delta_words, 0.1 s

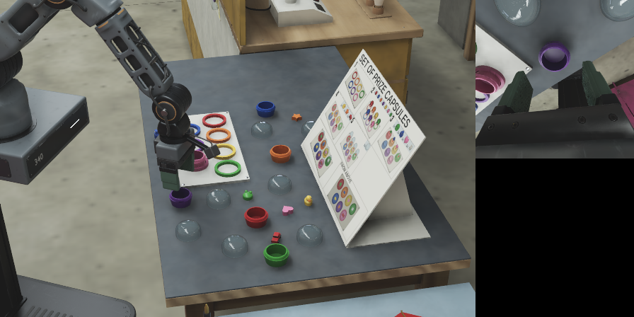R -159 1011 1487, 1 100 0, -36 1 -93, 72. Base. Camera 1084, -1 55 84, 100 2 0

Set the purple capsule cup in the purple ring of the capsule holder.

R down 4 tipaway 0
